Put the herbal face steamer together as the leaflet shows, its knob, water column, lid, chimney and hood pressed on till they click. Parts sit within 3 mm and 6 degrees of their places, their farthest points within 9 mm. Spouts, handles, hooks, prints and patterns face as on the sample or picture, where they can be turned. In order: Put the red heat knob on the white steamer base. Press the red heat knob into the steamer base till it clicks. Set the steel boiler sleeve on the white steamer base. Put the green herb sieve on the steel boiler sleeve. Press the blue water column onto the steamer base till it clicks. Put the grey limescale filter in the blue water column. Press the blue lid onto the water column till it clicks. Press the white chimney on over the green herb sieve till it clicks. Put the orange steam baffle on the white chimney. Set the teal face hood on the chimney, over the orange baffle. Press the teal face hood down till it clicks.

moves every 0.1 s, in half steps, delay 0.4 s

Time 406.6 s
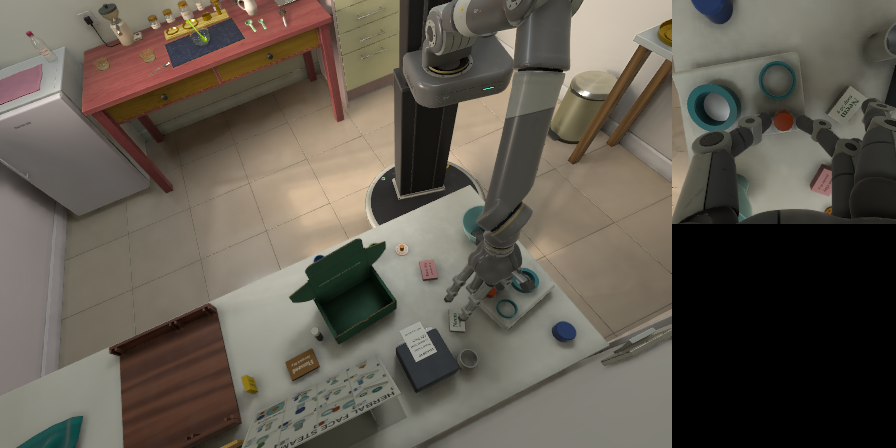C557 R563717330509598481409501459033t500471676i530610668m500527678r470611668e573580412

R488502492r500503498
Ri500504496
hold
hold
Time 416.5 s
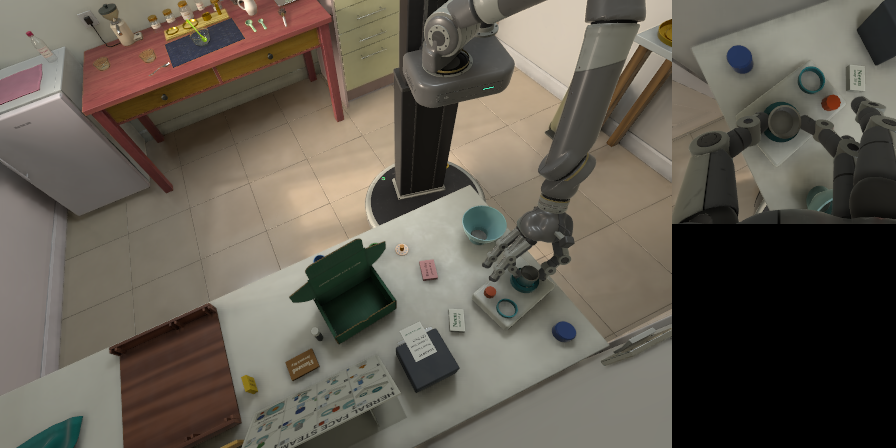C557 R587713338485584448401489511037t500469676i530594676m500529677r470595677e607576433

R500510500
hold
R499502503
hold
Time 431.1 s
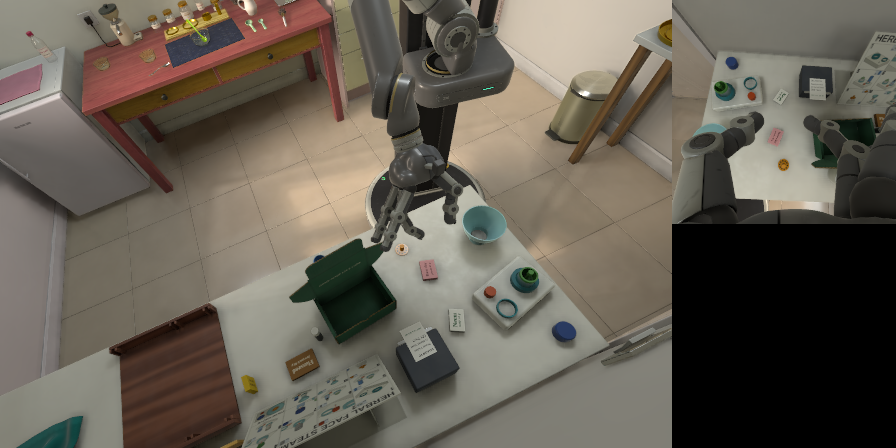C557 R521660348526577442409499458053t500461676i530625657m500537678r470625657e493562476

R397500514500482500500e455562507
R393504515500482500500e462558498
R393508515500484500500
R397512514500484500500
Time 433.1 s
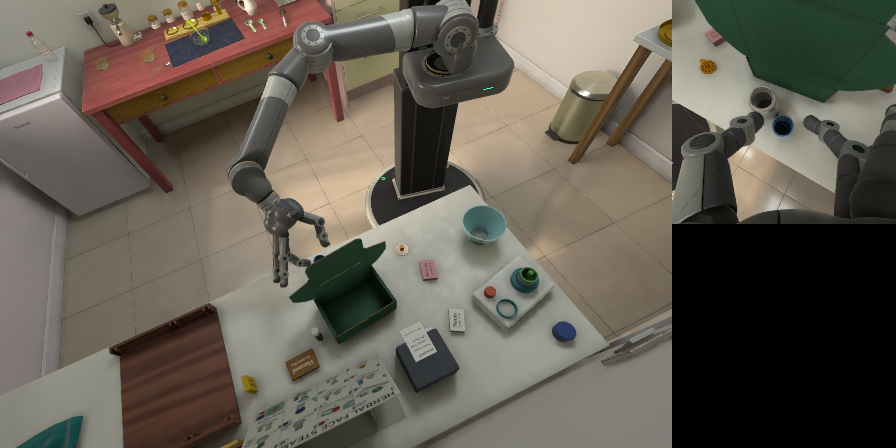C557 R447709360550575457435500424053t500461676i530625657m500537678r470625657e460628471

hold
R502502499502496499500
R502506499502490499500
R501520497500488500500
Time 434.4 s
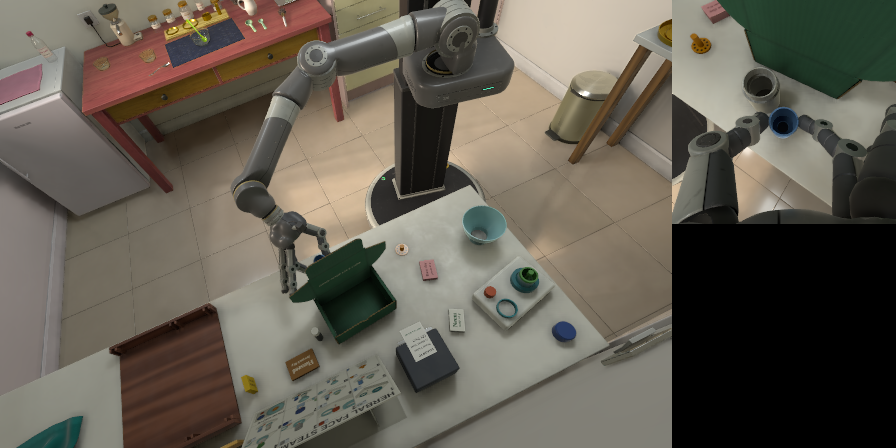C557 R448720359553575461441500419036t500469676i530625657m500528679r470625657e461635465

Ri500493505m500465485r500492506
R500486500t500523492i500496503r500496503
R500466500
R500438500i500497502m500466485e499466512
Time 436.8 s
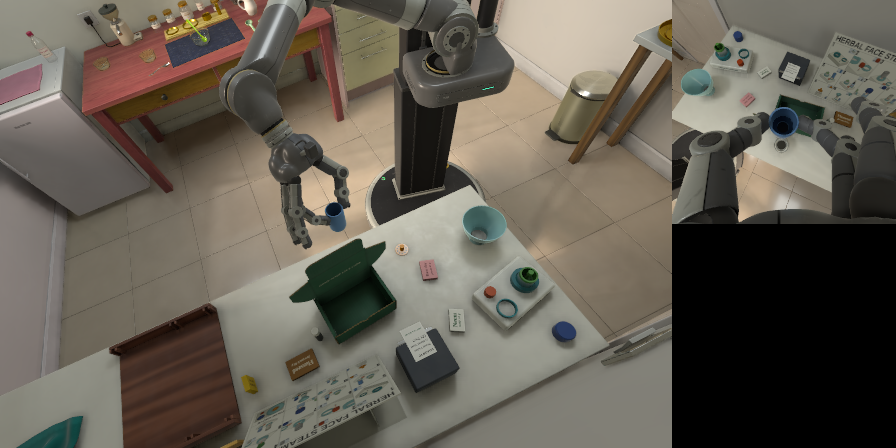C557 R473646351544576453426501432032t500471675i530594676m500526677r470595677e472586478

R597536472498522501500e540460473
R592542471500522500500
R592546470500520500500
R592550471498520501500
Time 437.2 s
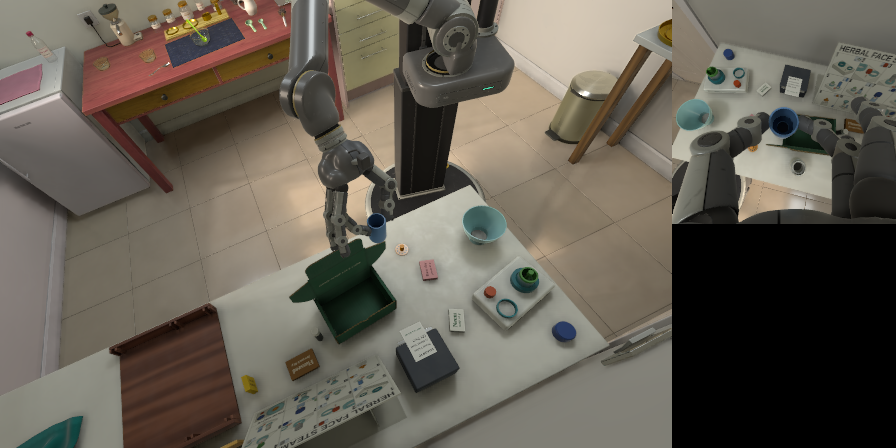C557 R495649344536576446416501446032t500471675i530594676m500526677r470595677e479576478

R589552473498520501500
R575548477498518501500
R558540483500514500500
R548536485500510500500
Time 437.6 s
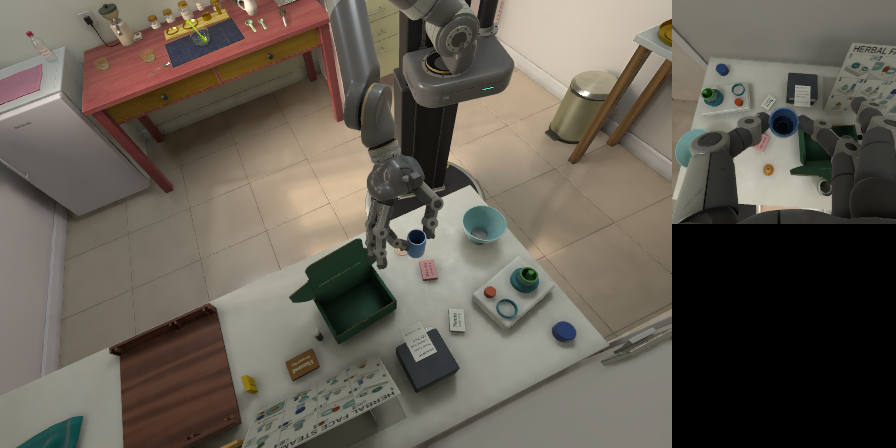C557 R516658338526576441408501460032t500471675i530594676m500526677r470595677e490567469

R546534486499510503500
R544534487501510502500
R543530487501510502500
R537532490500510500500
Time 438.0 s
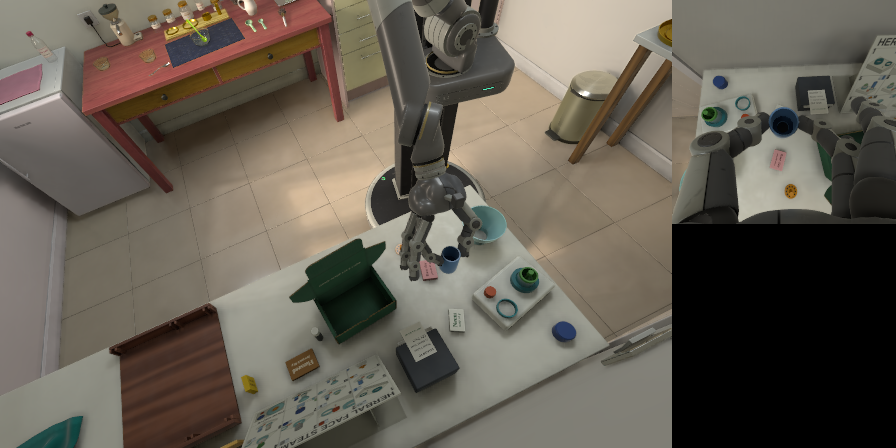C557 R533670332518576437404501473032t500471675i530594676m500526677r470595677e510558452

R538532487498508501500
R543534487499508503500
R543534487501510502500
R543534487500510500500
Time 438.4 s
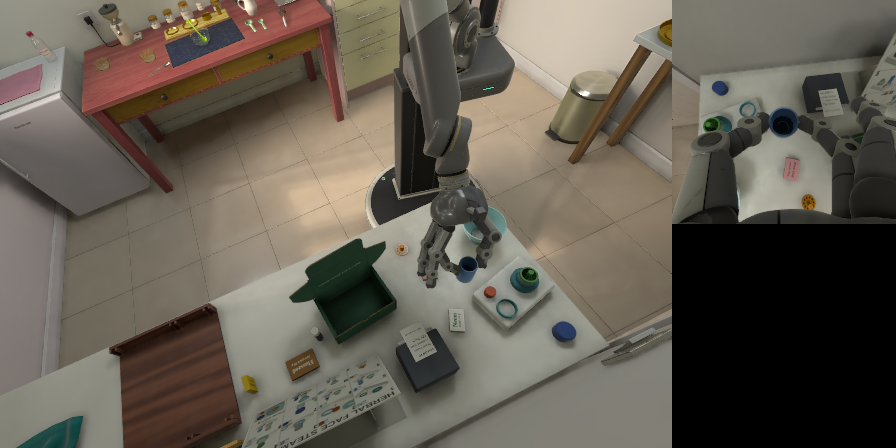C557 R542676329514576436402501479032t500471675i530594676m500526677r470595677e521556445

R546538486500512500500e568516461
R554546482501512502500e574522455
R560552482501512502500e580530453
R562560483499514503500e584538453
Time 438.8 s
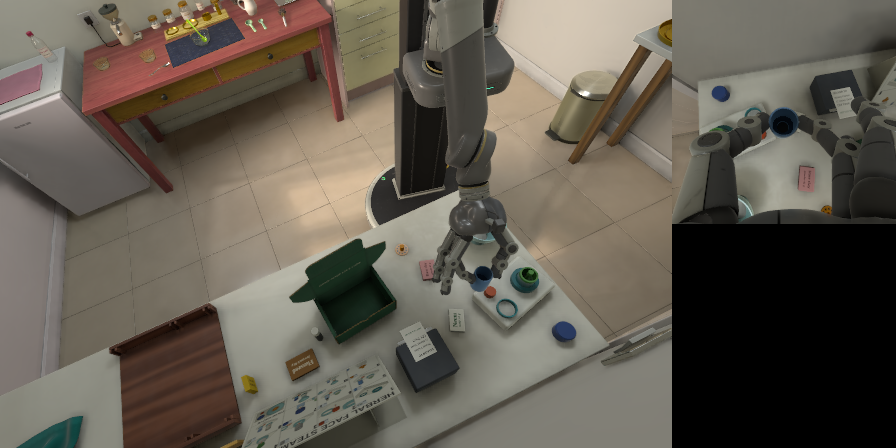C557 R551684326510576435401500486032t500471675i530594676m500526677r470595677e537557436

R556562483498514501500e584544458
R539554489500510500500e561538466
R522538495e531526477
R506520499e512514488
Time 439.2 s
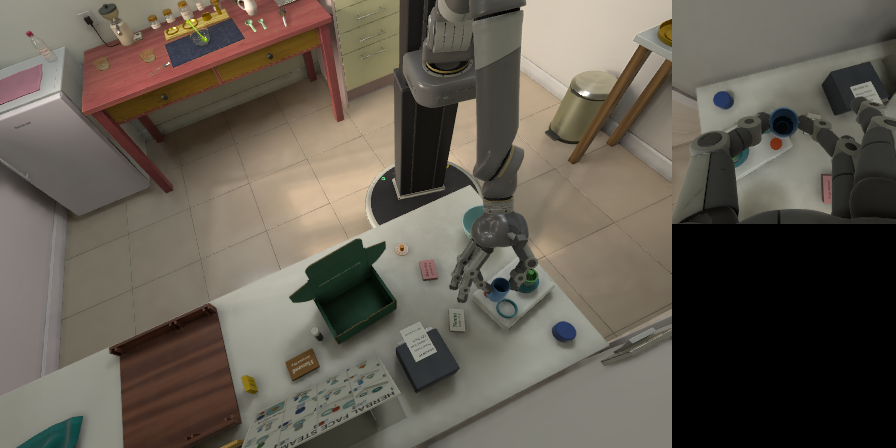C557 R562694323504576435400501494032t500471675i530594676m500526677r470595677e552562426

Re503504497
hold
hold
hold
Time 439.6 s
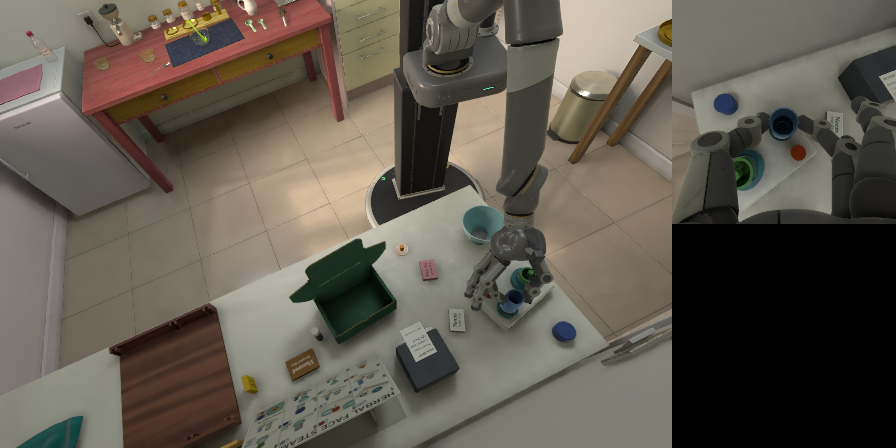C557 R571706320499576435400500502032t500471675i530594676m500526677r470595677e565570418

R500502500
R502506499
R502508499
R500510500
R498510501
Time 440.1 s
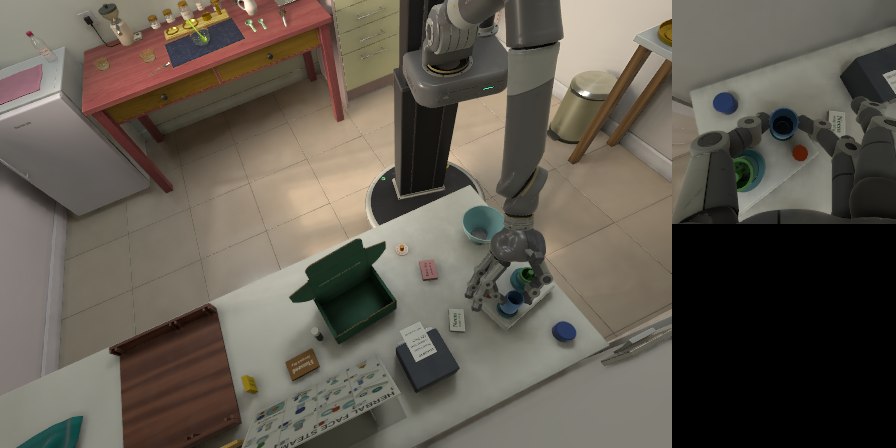C557 R571706320499576435400500502032t500471675i530594676m500526677r470595677e565571418

R500510500
R500510500
R500510500
R500510500
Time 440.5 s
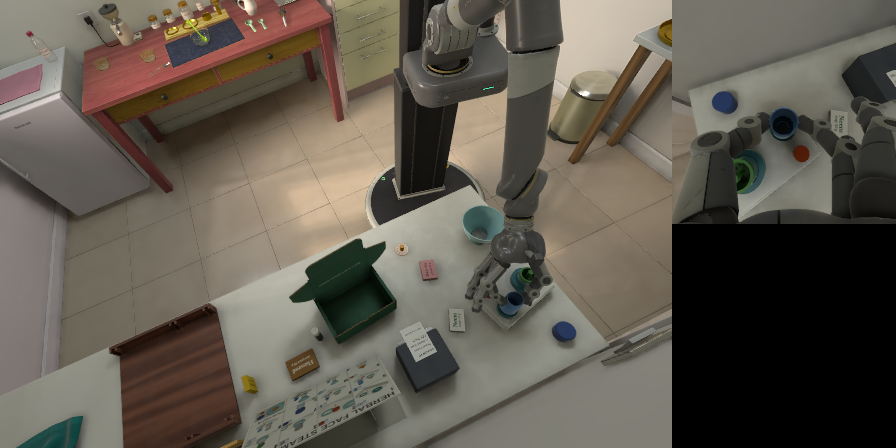C557 R571708320499576435400500502032t500471675i530594676m500526677r470595677e565572417

R500510500
R501514502
R500518500
R500522500
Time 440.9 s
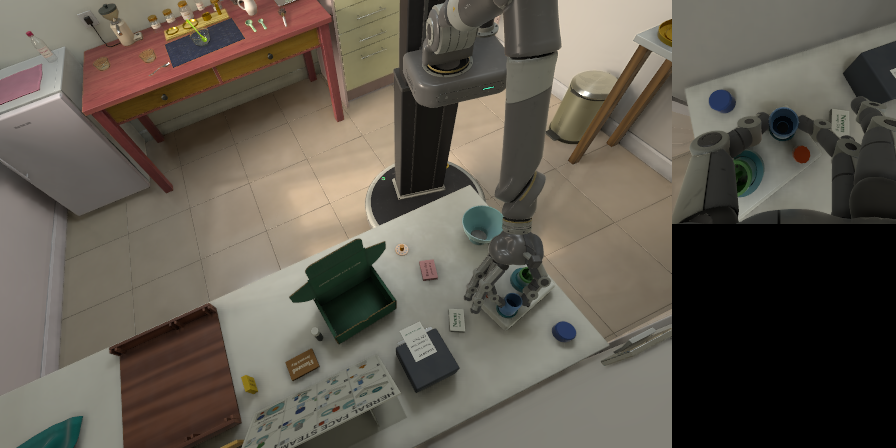C557 R571710320499576435400500502032t500471675i530594676m500526677r470595677e564573415

R501524502
R499524503t500523492m500464485
R499524503
hold
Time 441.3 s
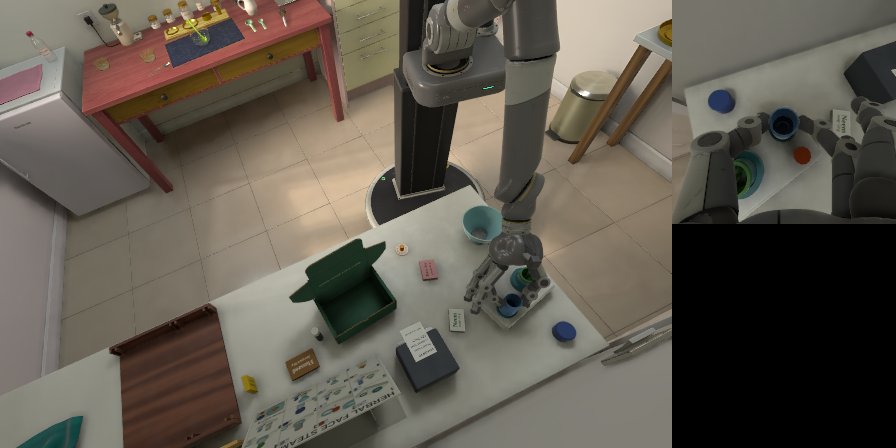C557 R571711319499575434400500502032t500471675i530594676m500526677r470595677e564574415

hold
R499526503
R499532503
R500534504
R500534504
R498536501
R498536501
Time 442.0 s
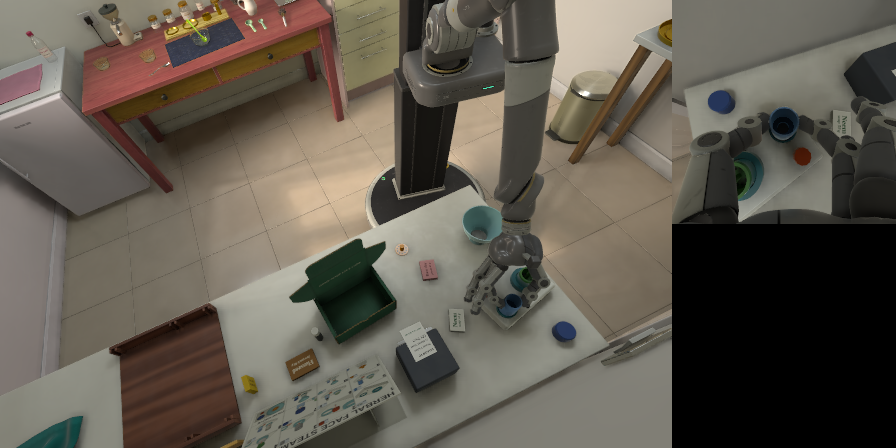C557 R571711319499575433400500501032t500471675i530594676m500526677r470595677e564574414

R498538501
hold
R498540501
hold
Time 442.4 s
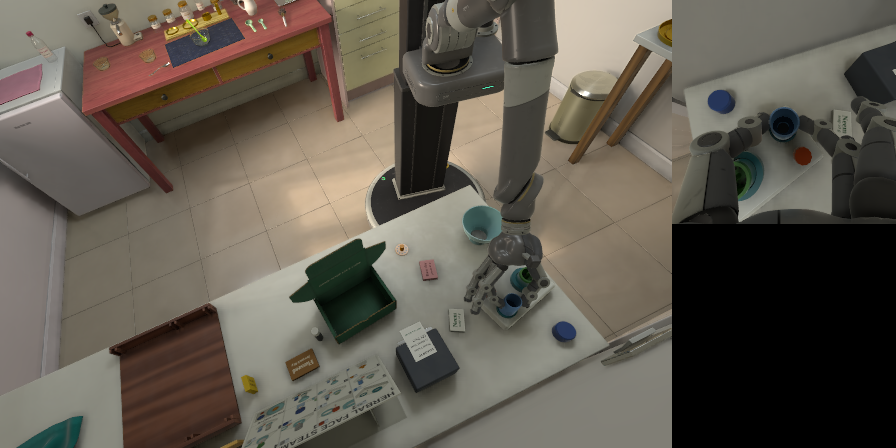C557 R571711320499574433400500501032t500472674i530594676m500527677r470595677e564575414

hold
R499506498504502500500
R498506501t500517495m500472490
R500504500503500501500t500506498m500490497
R498496501t500499500m500501500
R500496500t500498500m500502500
Rt500498500m500503500
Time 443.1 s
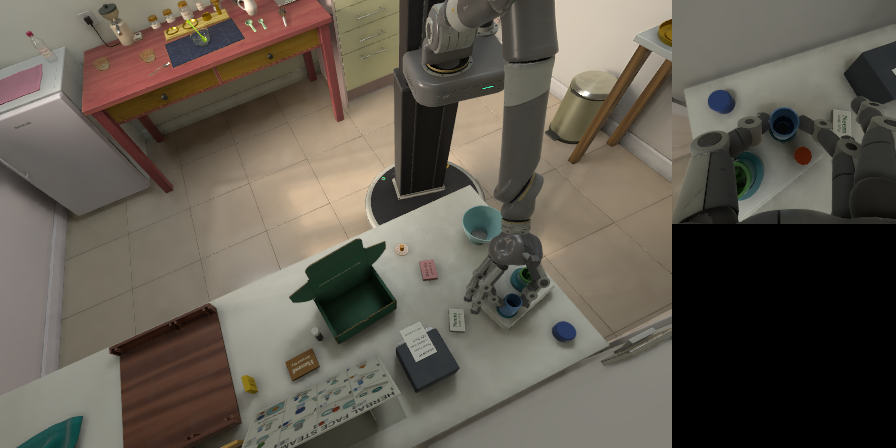C557 R571711320499575434400500502032t500471675i530594676m500527677r470595677e565574415

hold
Rt500498500i500504498m500502500r500504498
R500496500
R500480500
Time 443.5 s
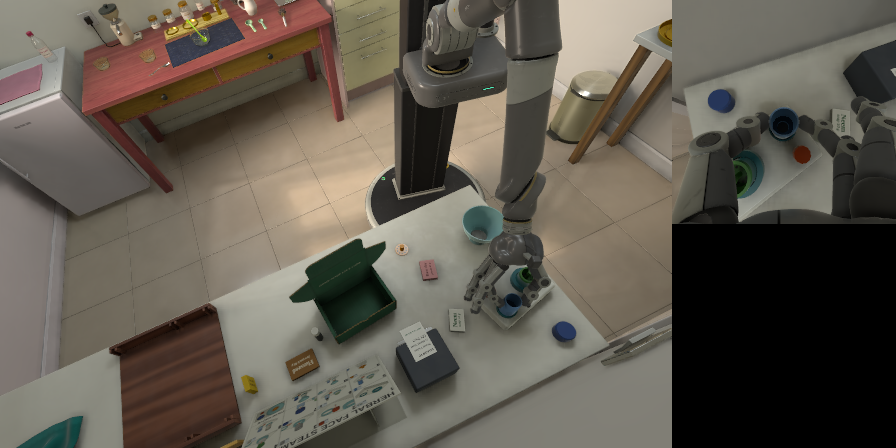C557 R571710320499575434400500502037t500469675i530594676m500529678r470595677e565573415

R501460502500498500500t500499500i500515493m500501500r500514492
R508446507503486501500t500498500i500519490m500501500r500516490
R517442514504472500500t500502501i500525484m500497501r500524483
R523448518506462499500t500502500i500515488m500496499r500517488
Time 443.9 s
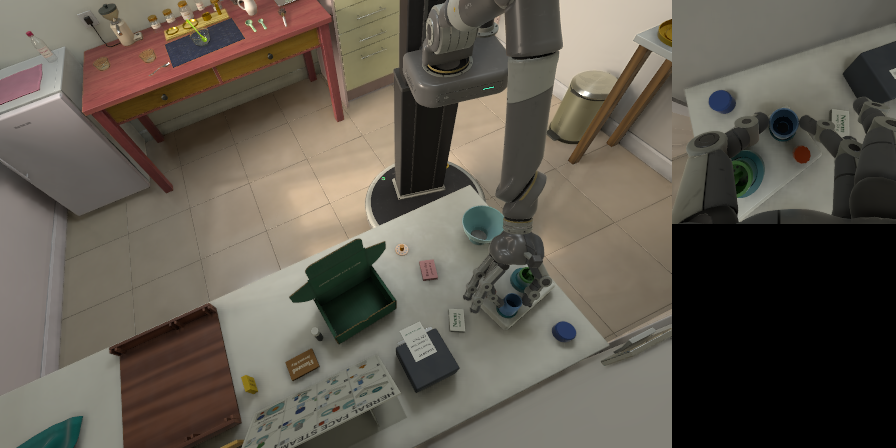C557 R571709320499575434400500502041t500467675i530597675m500531678r470598675e565573416

R527456521507458501500t500510498i500504496m500484496r500506496
R529460520507458501500t500501500i500504496m500497499r500504496
R531462521505456502500t500507498i500499501m500489497r500498502
R530460522505454502500t500498501i500504497m500506502r500503497
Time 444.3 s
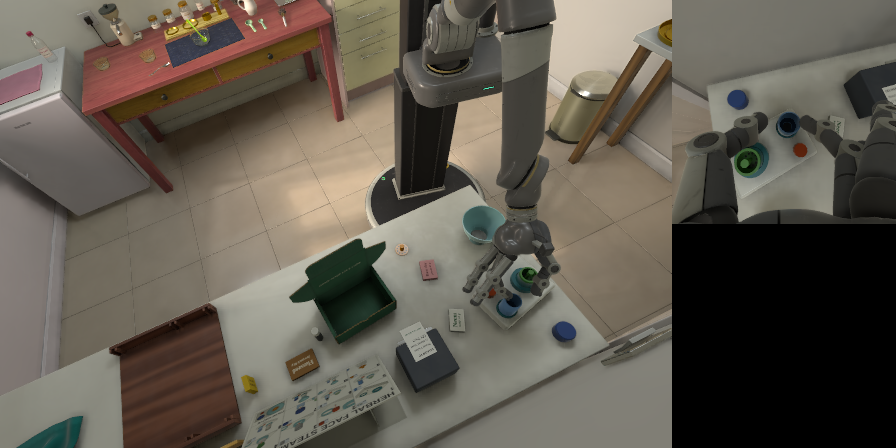C557 R574698322507577436401499488041t500467675i530618663m500531678r470617663e560566422

R532458523507448501500
R538454525508444503500e415514512
R538452525506442504500r500505496e436514509
R543452527504442505500t500499501r500505496e449518503
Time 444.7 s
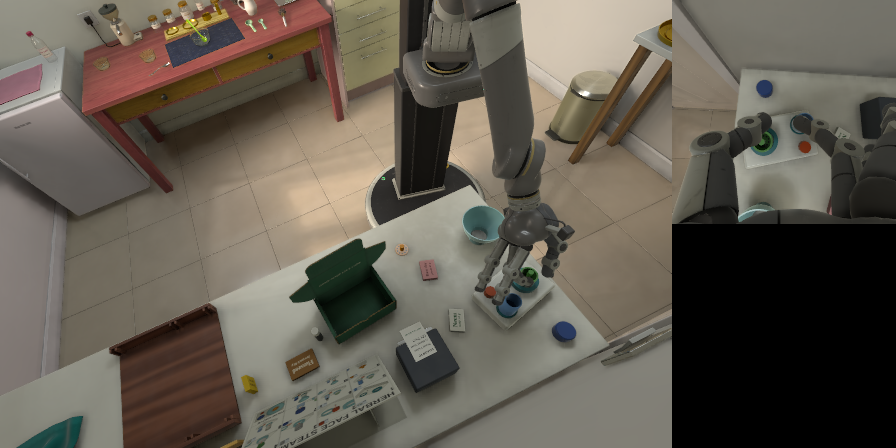C557 R581689327524580445410498457026t500472674i530622659m500521676r470623659e543561428

R542452525504442505500e461520496
R539452524504442505500e475520489
R540452526504442505500e488520483
R543452527503444507500e498518481
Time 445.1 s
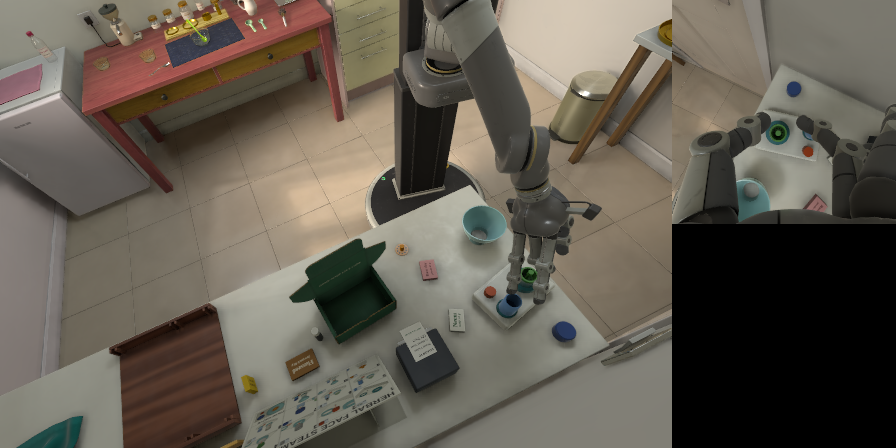C557 R591678334542584465439497421034t500470675i530625657m500527677r470622659e525564431

R545454526501444508500e509516476
R545454526501442506500
R545452528501442506500
R543452527500444509500
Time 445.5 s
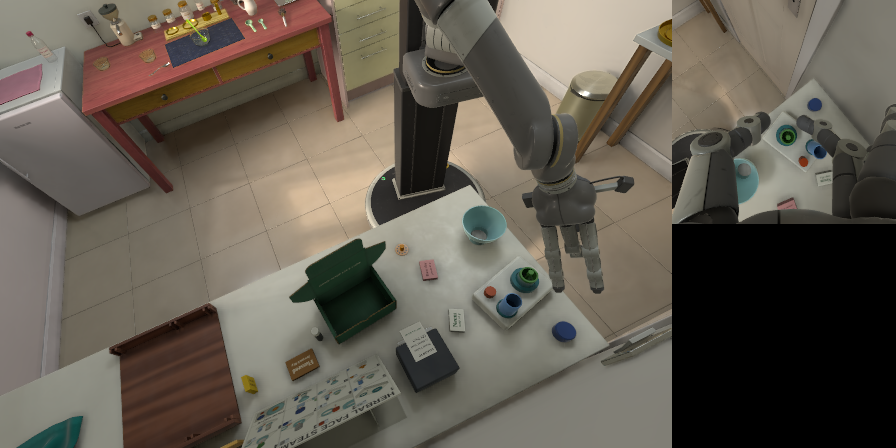C557 R598668339548586484473497404035t500470676i530625657m500527678r470625657e522566430

R543454527499446507500
R542458525498450505500
R531468519498460505500
R522478514500472504500
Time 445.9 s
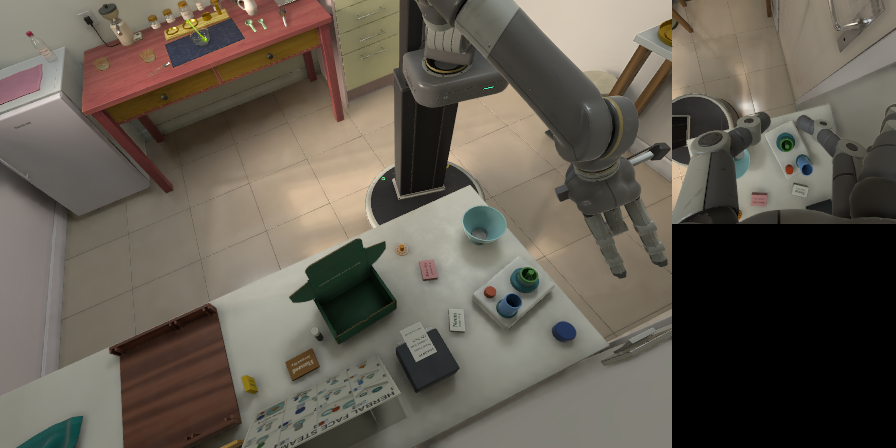C557 R609656347544590506521496402035t500470676i530625657m500527678r470625657e528569424

R512488508501486502500
R503496501500496500500
hold
hold
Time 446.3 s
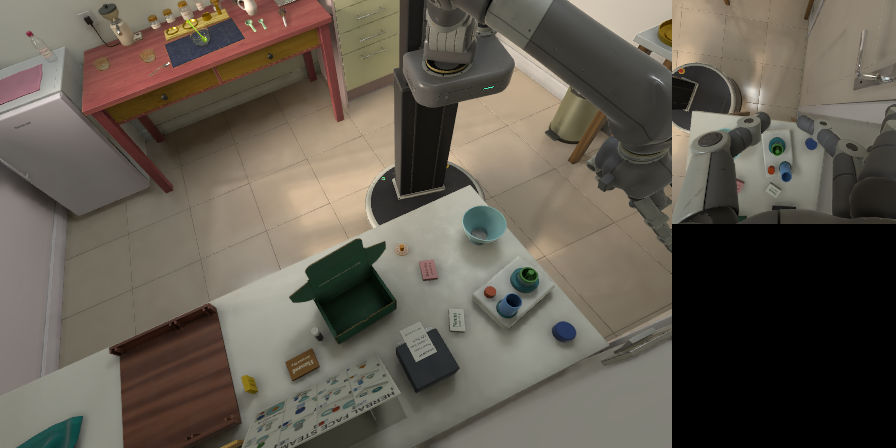C557 R616649351537591517550496414035t500470676i530625657m500527678r470625657e535570420

hold
B500500497
B500500490
R500500500 B500500482
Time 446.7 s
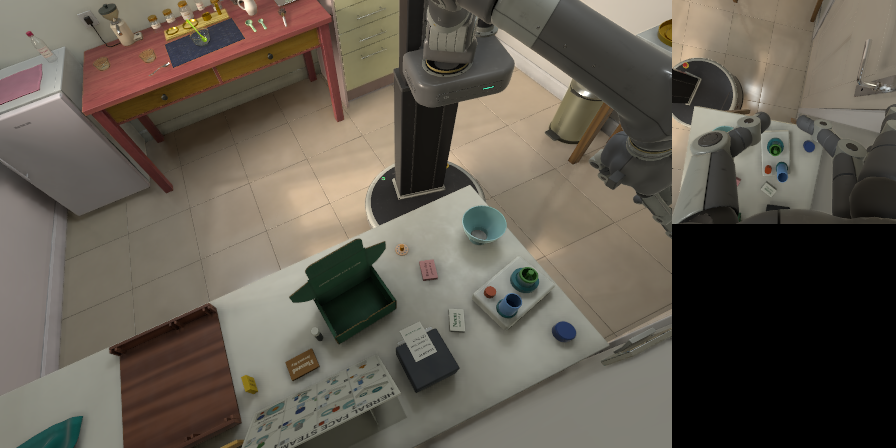C557 R616649352536591518552496415035t500470676i530625657m500527678r470625657e535570420

B500500474
R497500499 B500500466
B500500458
B500500452
R498500501 B500500446
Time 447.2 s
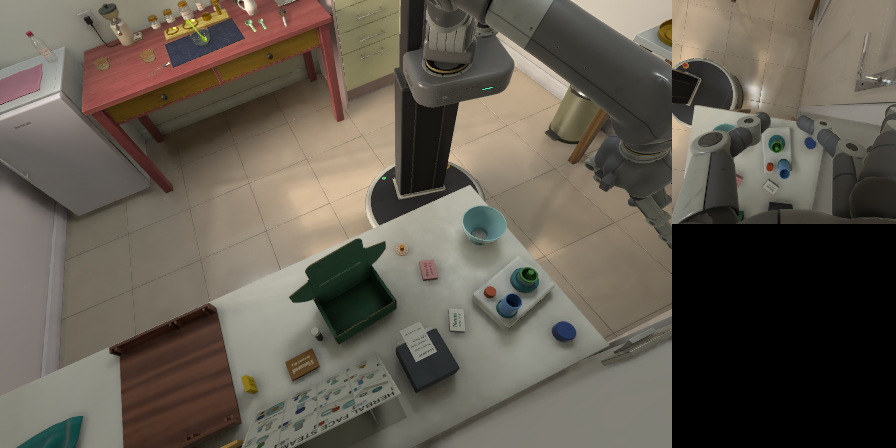C557 R612649350537591517549496413035t500470676i530625657m500527678r470625657e533570420

B500500440
B500500435
B500500430
R497500499 B500500426
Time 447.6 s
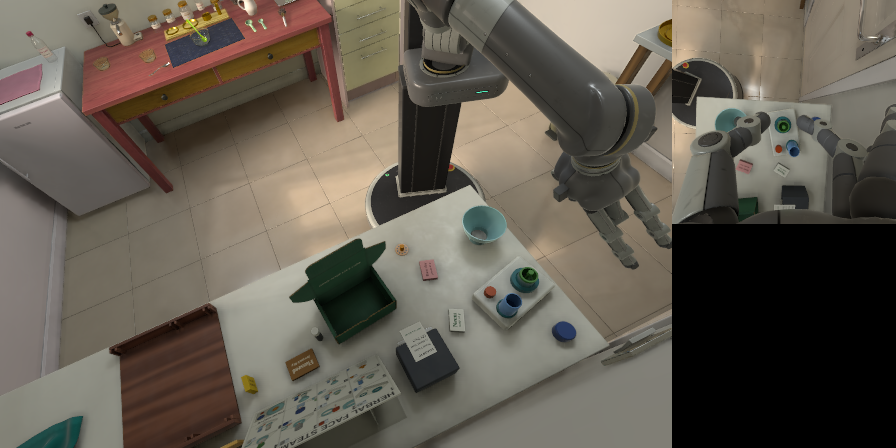C557 R589649343539591511536496407035t500470676i530625657m500527678r470625657e519570425

B500500423
B500500421
B500500420
B500500418
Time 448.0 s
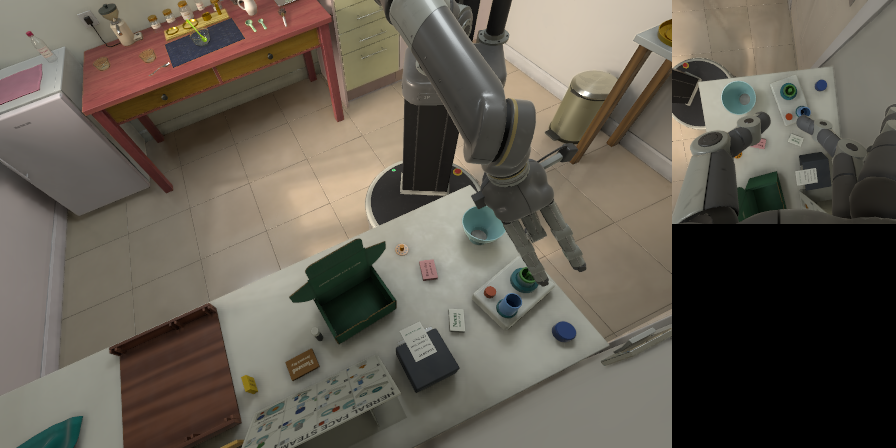C557 R555649339540591503517496401035t500470676i530625657m500527678r470625657e503571434

B500500418
B500500420
B500500422
B500500424
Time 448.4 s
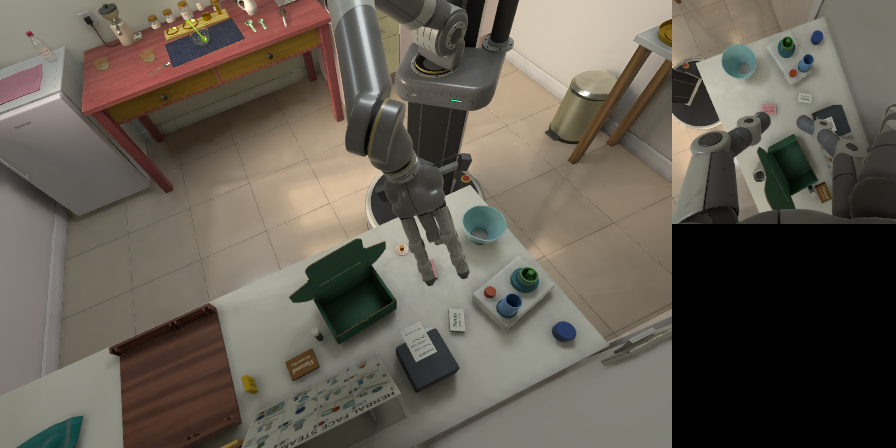C557 R514649343540591493492496400035t500470676i530625657m500527678r470625657e487571448

B500500427
B500500432
B500500437
B500500442
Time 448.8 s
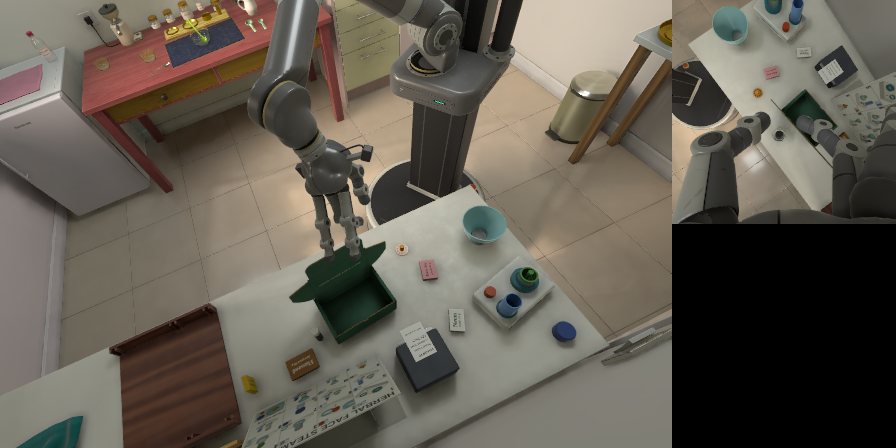C557 R480649356538591485471496404035t500470676i530625657m500527678r470625657e478571461

R502500499 B500500448
B500500454
B500500462
R502498499 B500500469
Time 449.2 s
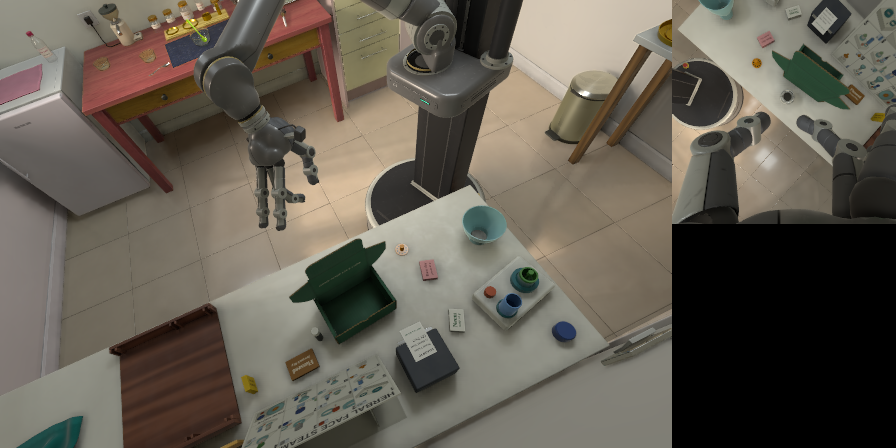C557 R447649377533591476449496414035t500470676i530625657m500527678r470625657e469571482

B500500477
R502500499 B500500485
R503500497 B500500493
R501500497
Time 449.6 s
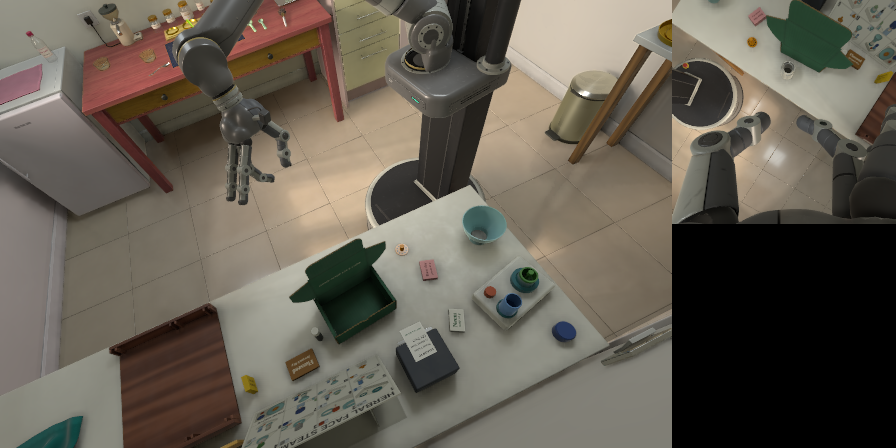C557 R431649392530591472438496421035t500470676i530625657m500527678r470625657e467571492

B502500502
B504500503
B505500504
B507500505
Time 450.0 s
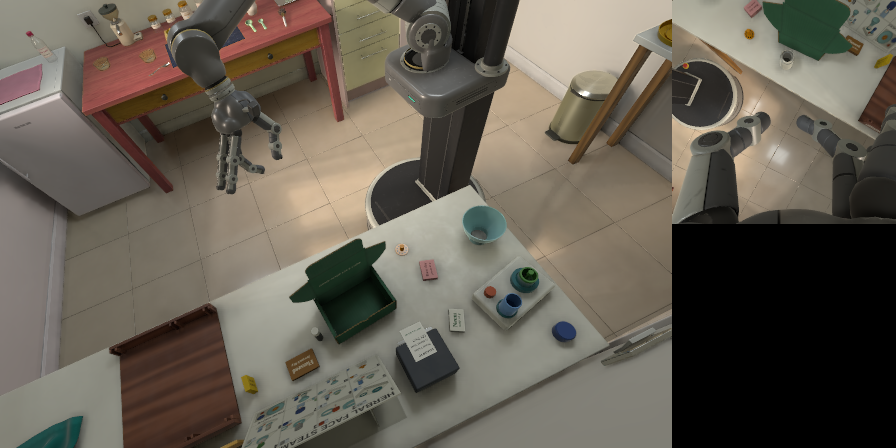C557 R427649396528591471435496424035t500470676i530625657m500527678r470625657e467570494

B508500507
B509500507
B509500507
B510500507
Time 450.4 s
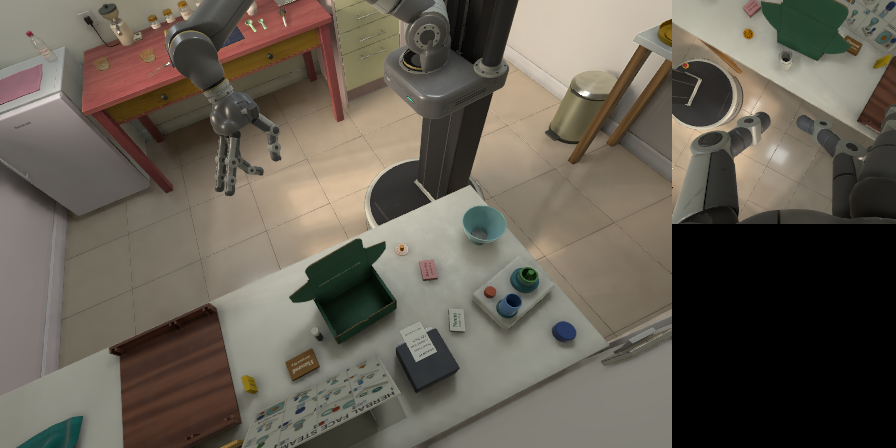C557 R427649394528591471436496423035t500470676i530625657m500527678r470625657e465570492

B510500508
B510500507
B509500506
B508500506
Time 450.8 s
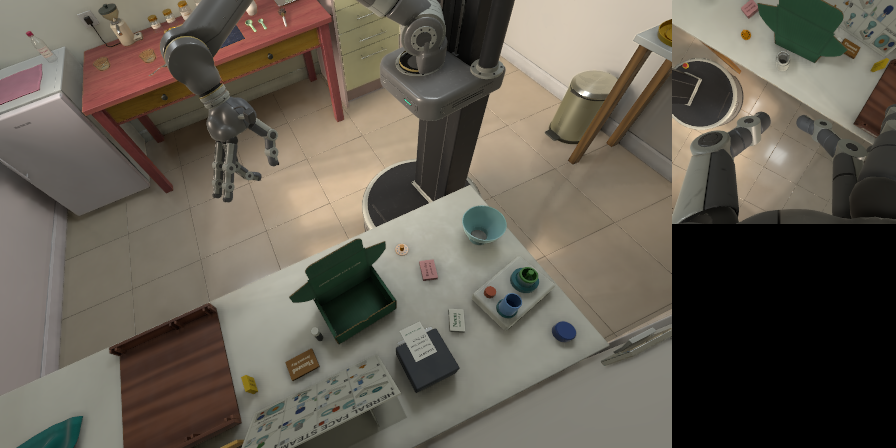C557 R425649390529591472437496422035t500470676i530625657m500527678r470625657e462570488

B507500506
B506500504
B504500503
B502500502
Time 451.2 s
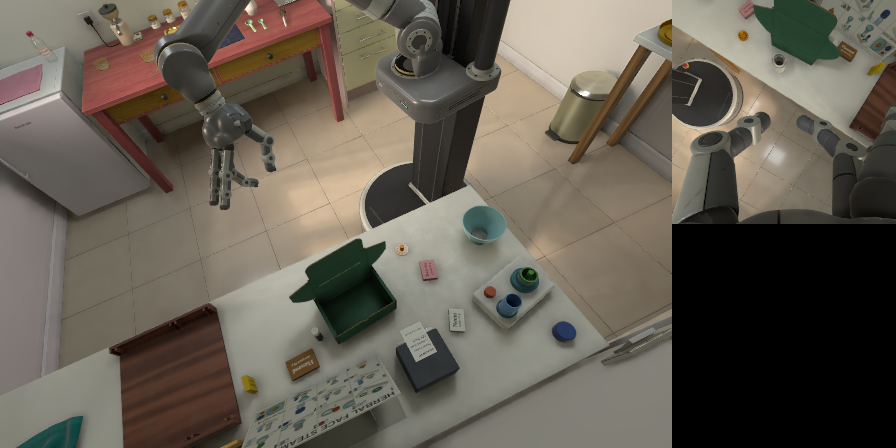C557 R424649386530591472439496421035t500470676i530625657m500527678r470625657e459570486

hold
hold
hold
hold
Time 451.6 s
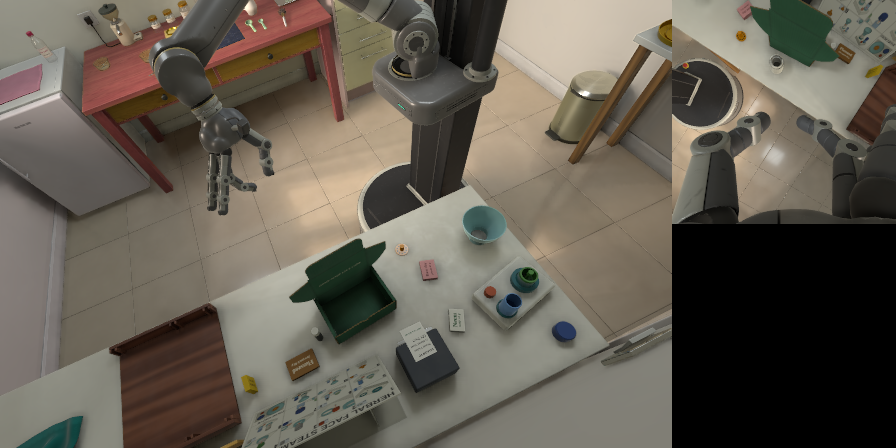C557 R424649383530591473440496420035t500470676i530625657m500527678r470625657e457570483

hold
hold
hold
hold
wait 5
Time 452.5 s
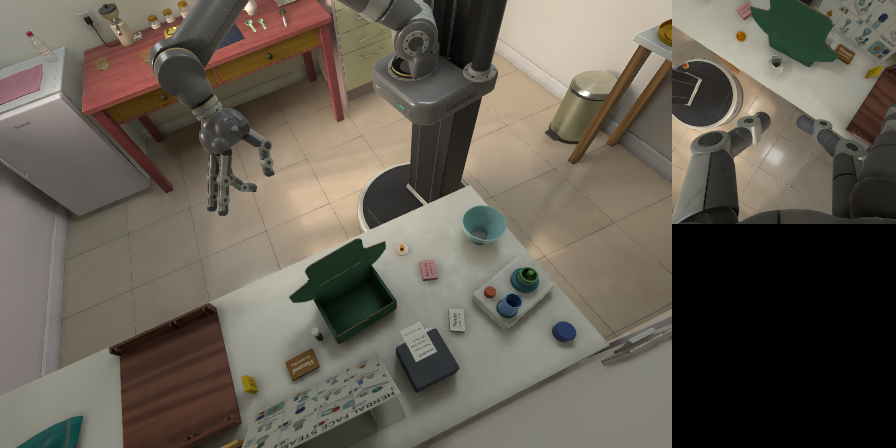C557 R424649383530591473440496420035t500470676i530625657m500527678r470625657e457570483

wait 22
B498500500
B489500500
B475500500
B464500500
B464500500
B475500500
B491500498
B500500490
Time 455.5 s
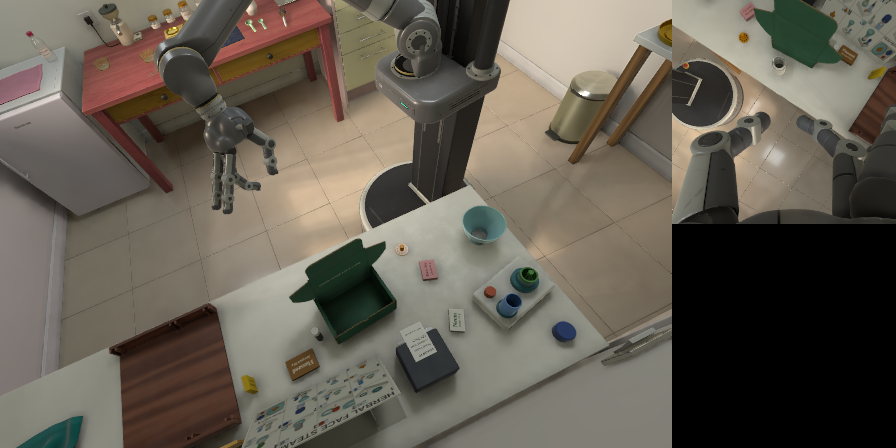C557 R428649385530591473440496420035t500470676i530625657m500527678r470625657e461571485

B502500477
R499498503 B500500463
R500498504 B500500452
B500500443
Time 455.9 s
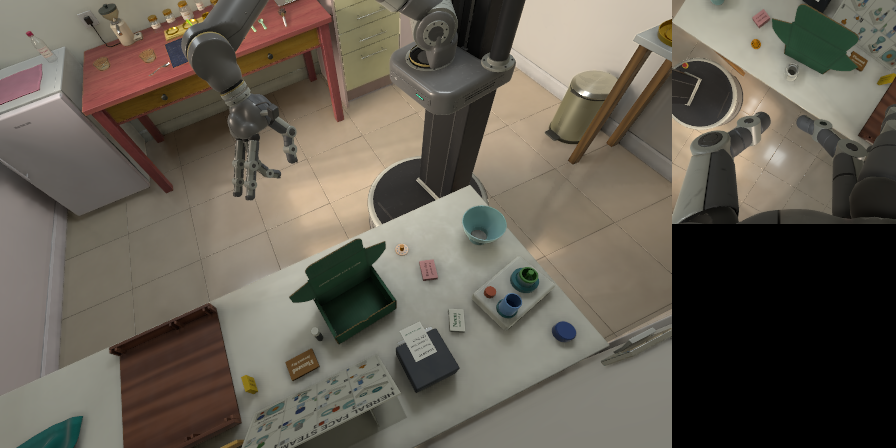C557 R438648391530591473440495420035t500470676i530625657m500527678r470625657e471570491

R498500501 B500500435
R499498503 B500500429
B500500426
B500500426
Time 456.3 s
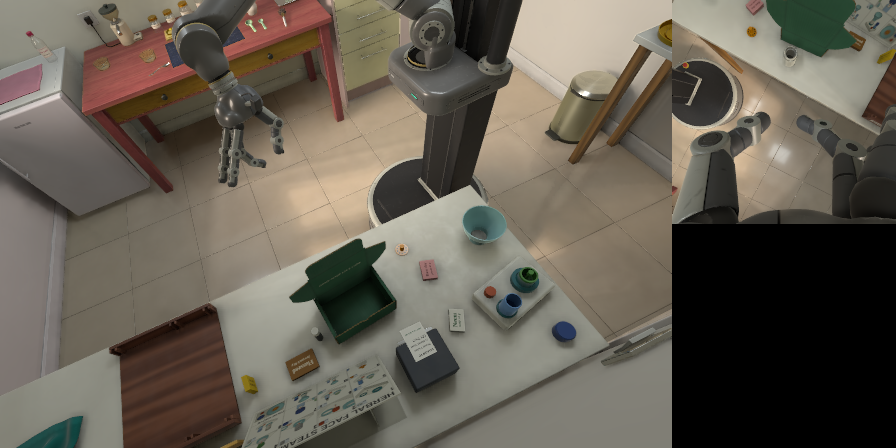C557 R426649404527592470432496427035t500470676i530625657m500527678r470625657e469570500

R500500500 B500500429
B500500434
B500500441
B500500449
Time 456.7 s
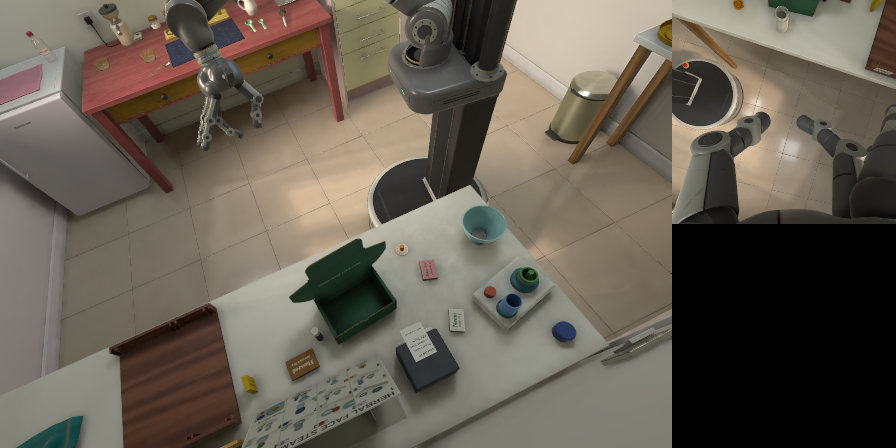C557 R405649438519591464417496445035t500470676i530625657m500527678r470625657e471570523

R501500497 B500500460
B500500473
R500500496 B500500487
R502500495 B501500500
